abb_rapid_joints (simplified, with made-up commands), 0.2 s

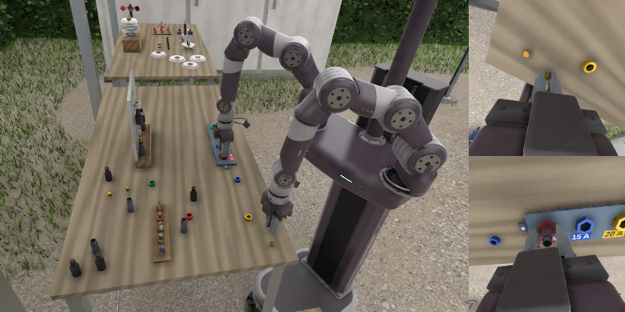R joints 51 35 27 111 0 6 -33, 255 -433 48, 0 1 -100, -31 -95 0, 35. L joints -37 42 22 106 0 9 38, 335 -23 34, 1 0 -100, 0 -100 0, 10. Torso joints 803. Base. Camera 888 442 815, -50 -63 -59, -81 58 8
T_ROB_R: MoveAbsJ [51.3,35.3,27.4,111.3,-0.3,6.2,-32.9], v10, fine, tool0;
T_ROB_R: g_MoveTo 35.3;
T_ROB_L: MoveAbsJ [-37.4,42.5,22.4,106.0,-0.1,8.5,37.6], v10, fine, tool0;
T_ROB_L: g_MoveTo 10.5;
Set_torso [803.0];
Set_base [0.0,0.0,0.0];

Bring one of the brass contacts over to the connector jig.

T_ROB_R: MoveAbsJ [51.4,34.9,27.4,111.6,-0.1,6.3,-33.1], v10, fine, tool0;
T_ROB_L: MoveAbsJ [-35.5,35.5,21.8,111.5,1.3,11.1,34.3], v200, fine, tool0;
T_ROB_L: g_MoveTo 0.4;
Set_base [-0.2,-0.2,0.0];
